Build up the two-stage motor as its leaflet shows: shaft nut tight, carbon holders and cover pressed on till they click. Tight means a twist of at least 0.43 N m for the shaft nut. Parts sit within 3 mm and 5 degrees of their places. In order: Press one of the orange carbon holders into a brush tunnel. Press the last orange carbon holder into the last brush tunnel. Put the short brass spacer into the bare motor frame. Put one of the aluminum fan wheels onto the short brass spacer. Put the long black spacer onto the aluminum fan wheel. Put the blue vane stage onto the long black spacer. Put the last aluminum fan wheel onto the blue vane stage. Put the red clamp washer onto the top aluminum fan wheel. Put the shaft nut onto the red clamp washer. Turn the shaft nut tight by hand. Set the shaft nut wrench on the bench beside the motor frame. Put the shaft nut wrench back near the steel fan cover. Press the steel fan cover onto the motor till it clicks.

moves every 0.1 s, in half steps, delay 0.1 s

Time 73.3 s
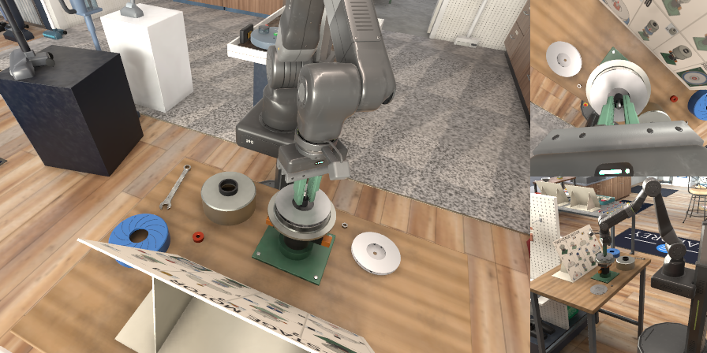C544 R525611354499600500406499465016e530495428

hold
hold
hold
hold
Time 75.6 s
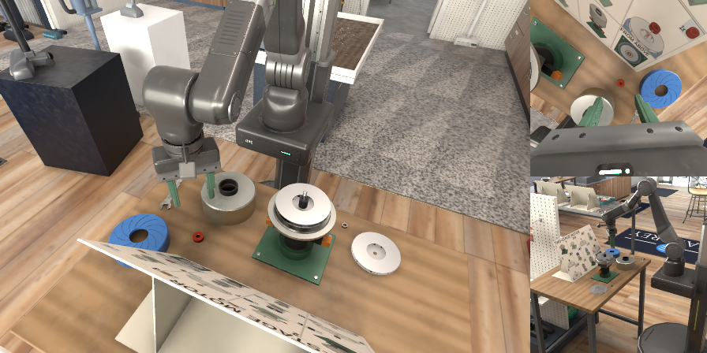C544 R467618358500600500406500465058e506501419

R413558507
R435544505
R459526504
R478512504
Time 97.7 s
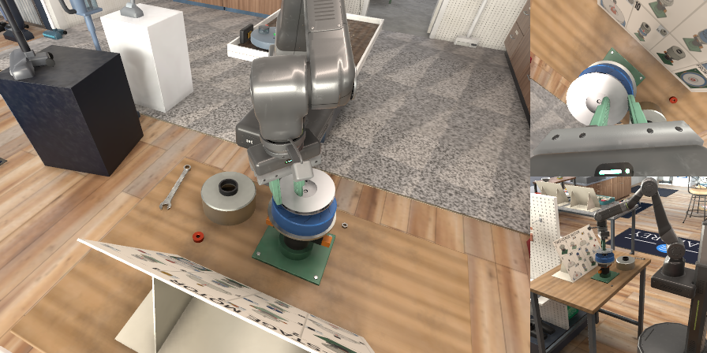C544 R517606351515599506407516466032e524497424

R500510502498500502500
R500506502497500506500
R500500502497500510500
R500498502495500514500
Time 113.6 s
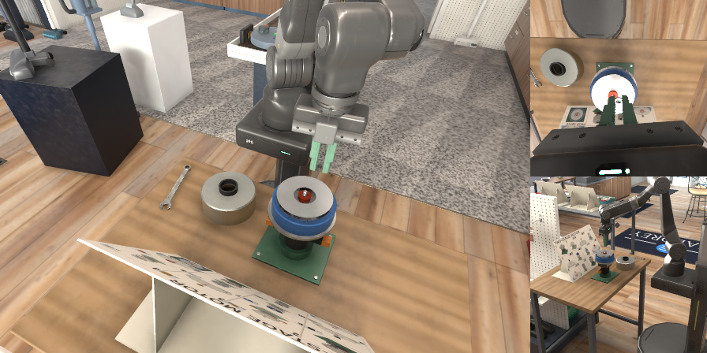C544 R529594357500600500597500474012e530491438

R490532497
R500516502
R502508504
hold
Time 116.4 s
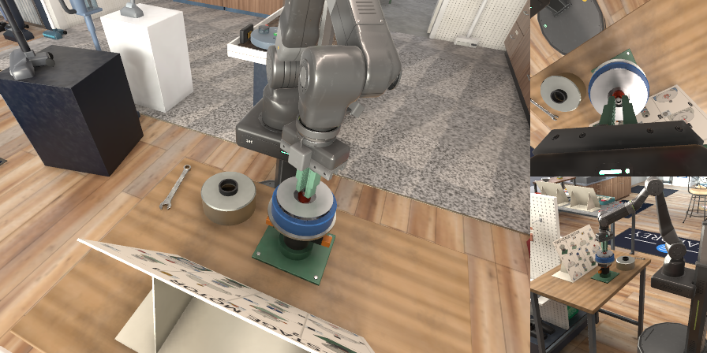C544 R525605354500600500567500426012e530494431

R502500500500612500500
R502500500498612500500
R502500500498612500500
R502500498498612500500
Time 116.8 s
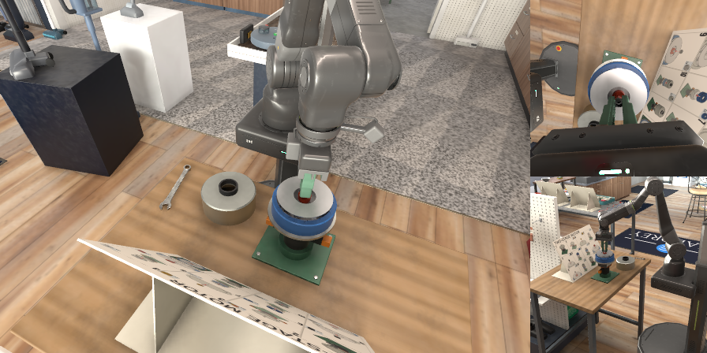C544 R525605354499600500479500402012e530494431

R502500498498612498500
R502500498498610498500
R502500498498612500500
R500500498498612500500
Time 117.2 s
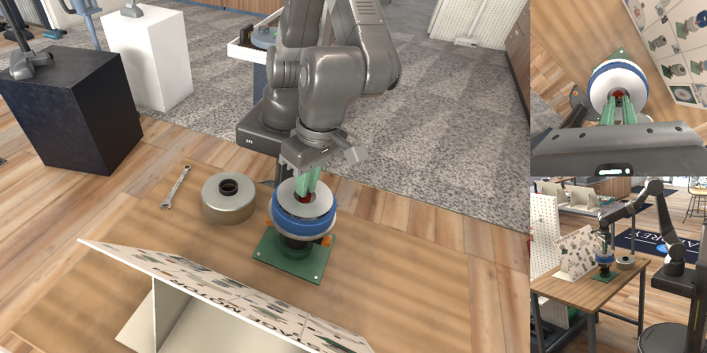C544 R525605355500600500414500449012e530494431

R500500498498612500500
R500500498498612500500
R500500496498612500500
R500500496498612500500
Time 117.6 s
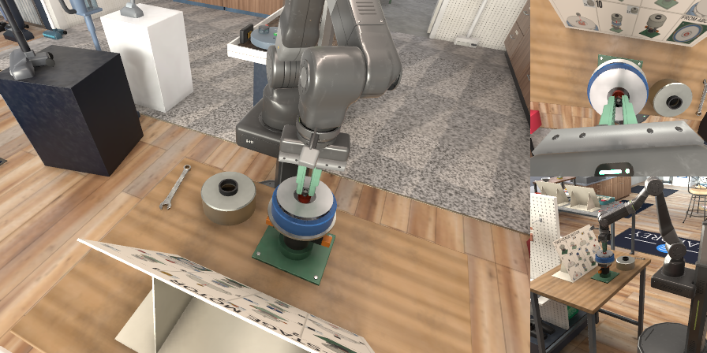C544 R525605355500600500405500530012e530494431

R500500498498612500500
R498500498498612500500
R498500498498612500500
R498500498498612502500
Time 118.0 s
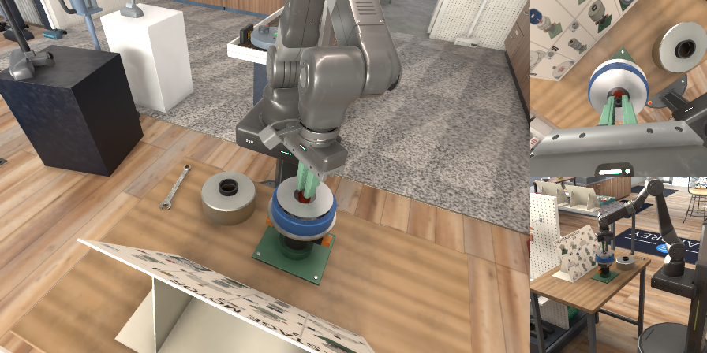C544 R525605355500600501458500591012e530494431

R498500498498612502500
R498500498498612500500
R498500500498612500500
R498500500498612500500
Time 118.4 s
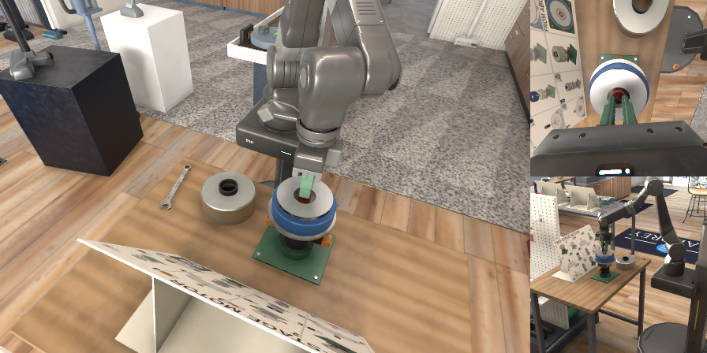C544 R525605354500600500540500592012e530494431

R498500500498608500510
R498500500500588500509
R498500500500564500500
R498500502498534500500
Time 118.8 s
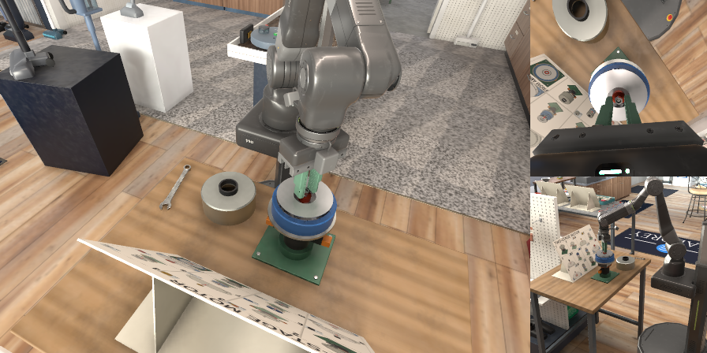C544 R525605354500600500590500543022e530494431

hold
hold
R500498502500500500500
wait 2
R500500502500476500500
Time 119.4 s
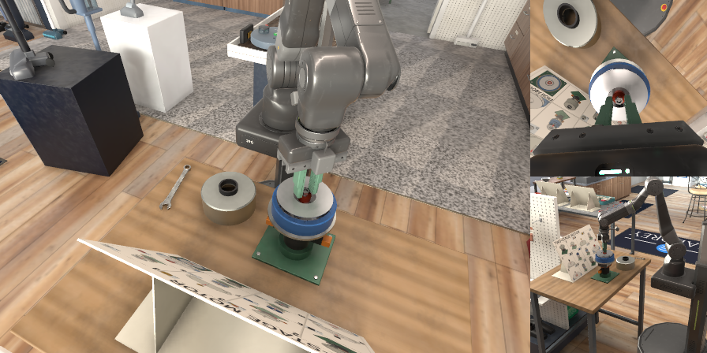C544 R525605354500600500594500534021e530494431

R500498502500448502500
R500498502500418502500
R502498502500396500500
R500500502500386500500
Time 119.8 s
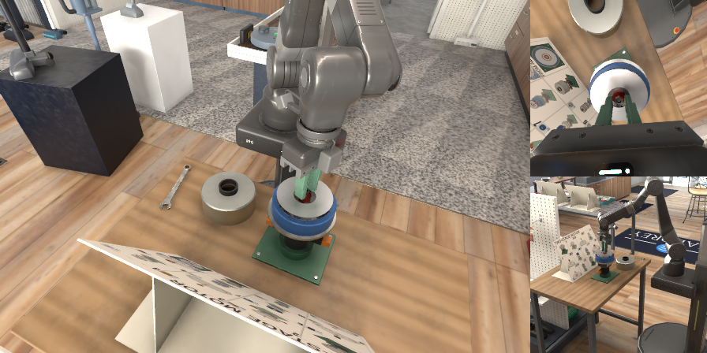C544 R525605354499600500569501573021e530494431

R500498502500382500500
R500498502502382500500
R500498502502384500500
R500500502500384500500
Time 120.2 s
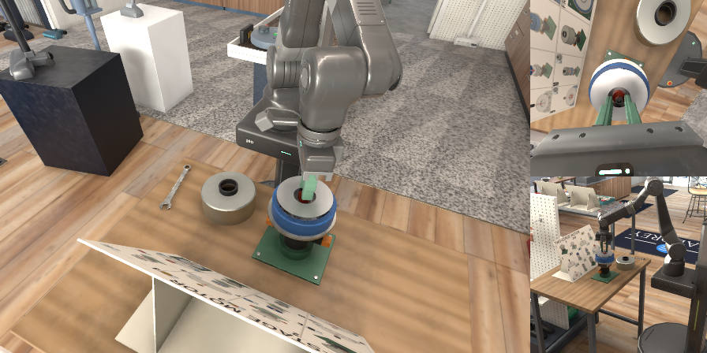C544 R525605354500600500500500600021e530494431

R498498502500382500500
R498498502500382500500
R500500502500384500500
R500500502500384500500
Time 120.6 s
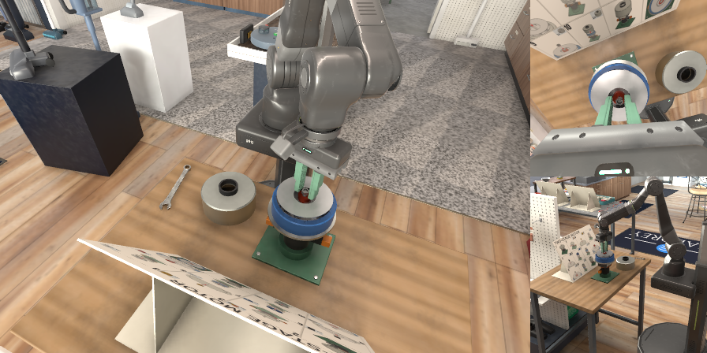C544 R525605354500600500423500564021e530494431

R500498502500384500500
R498498502500384500500
R500498502500382500500
R500498502500382500500
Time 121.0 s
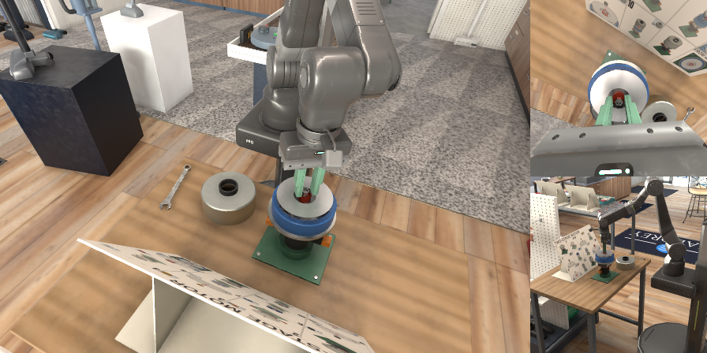C544 R525605354500600500404500472021e530494431

R500500502500384500500
R498500502500384500500
R500498502500382502500
R500498502500382502500
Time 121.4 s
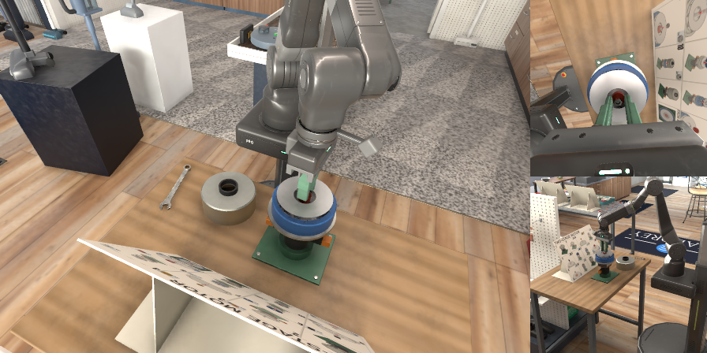C544 R525605354500600500460500408021e530494431

R500498502500384500500
R498500502500384500500
R498498502500386500479
R500498502500406500500
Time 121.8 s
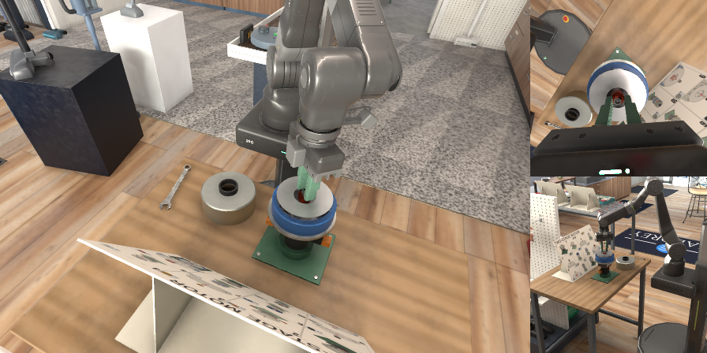C544 R525605354500600500544500410021e530494431

R500498502500438500500
R500500502500488500500
R502500500498538500500
R502500500498580500500
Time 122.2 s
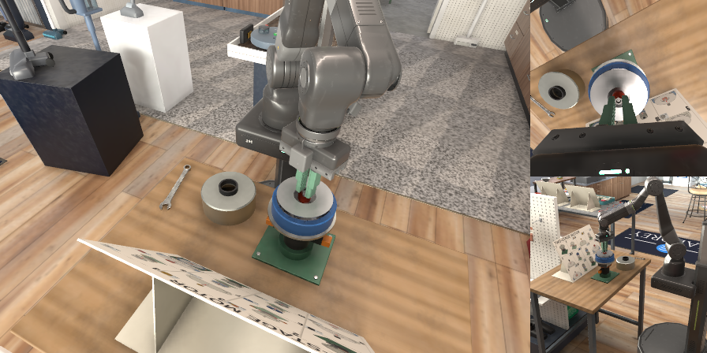C544 R525605354500600500569500427012e530494431

R502500500500606500500
R502500500500618498500
R502500500498620500500
R502500500498620500500
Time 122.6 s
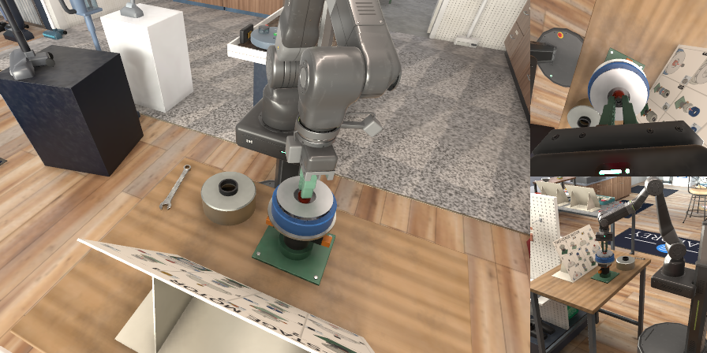C544 R525605354500600500499500400012e530494431

R502500498498620498500
R502500498498620498500
R502500498498620500500
R502500498498618500500
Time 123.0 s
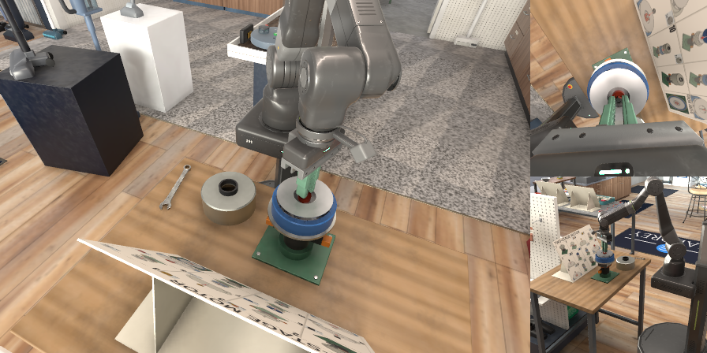C544 R525605355499600500423500437012e530494431

R502500498498618498500
R502500498498620500500
R502500498498620500500
R500500498498620500500
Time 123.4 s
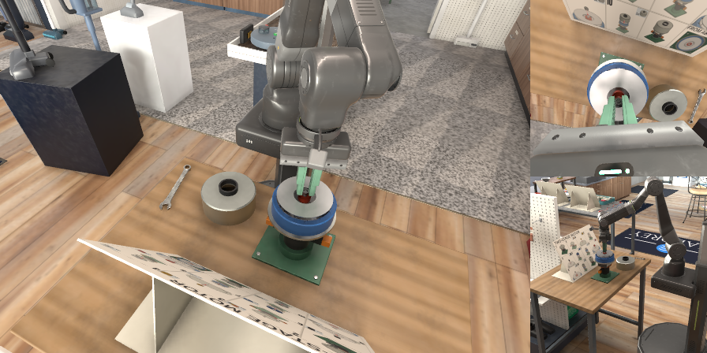C544 R525605355499600501402499518012e530494431

R500500498498620500500
R500500498498620500500
R500500498498620500500
R500500498498620500500
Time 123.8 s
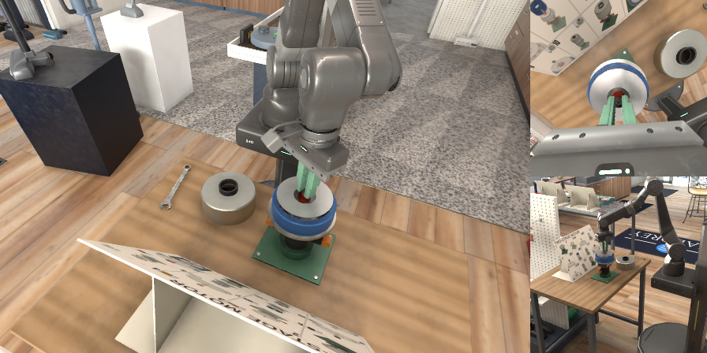C544 R525605355500600501451499587012e530494430

R500500498498620500500
R500500498498620502500
R500500500498620502500
R500500500498620500500
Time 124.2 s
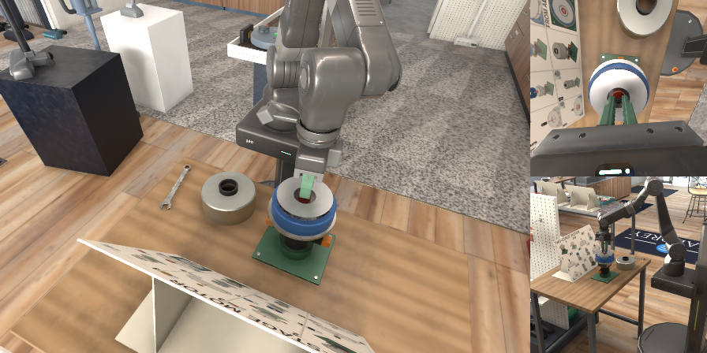C544 R525605354500600500535500594012e530494430

R500500500498616500510
R500500500498594500509
R500500500498566500500
R500500500498536500500
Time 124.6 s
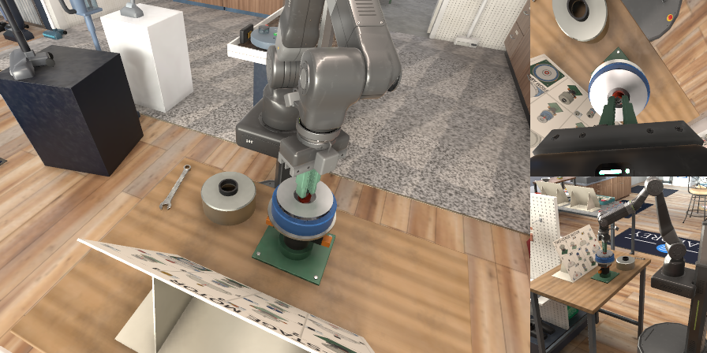C544 R525605354500600500590500543012e530494430

hold
hold
hold
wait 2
R500498502500476500500
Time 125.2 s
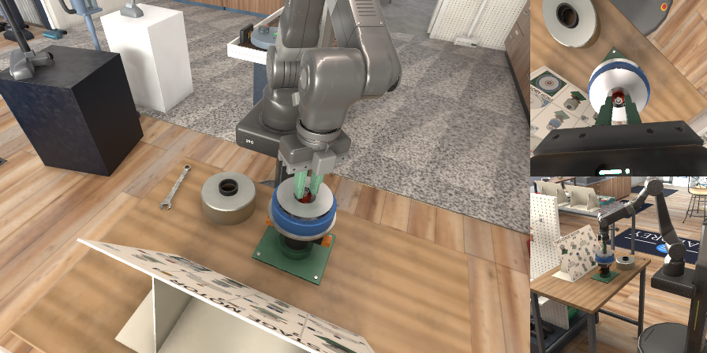C544 R525605354500600500594500534021e530494431

R500498502500448500500
R500498502500418500500
R500498502500396500500
R498498502500386500500
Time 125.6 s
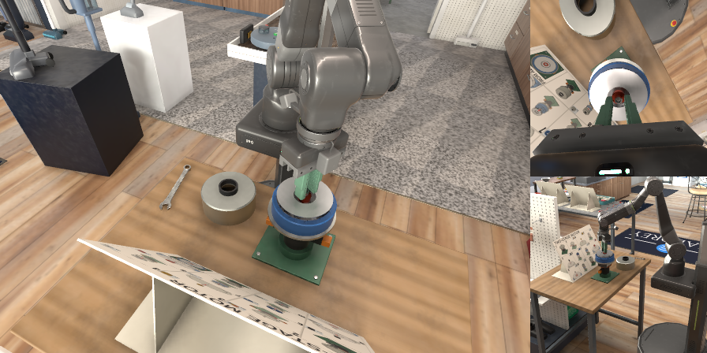C544 R526605354500600500576500565021e530494431

R498500502500384500500
R500500502500382500500
R500498502500382500500
R500498504500384500500
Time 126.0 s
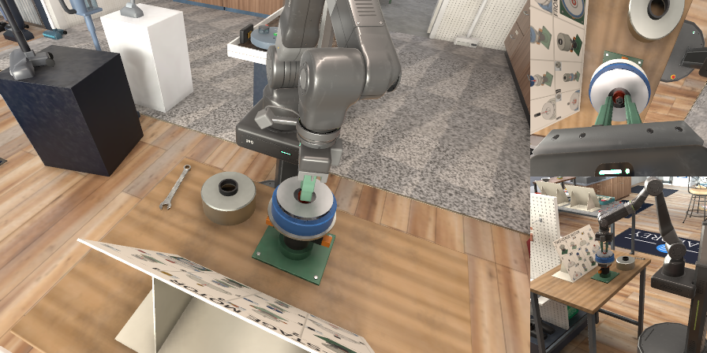C544 R525605354500600500500500600021e530494430

R500498504500384500500
R500500502500382500500
R500500502500382502500
R498498502500384502500
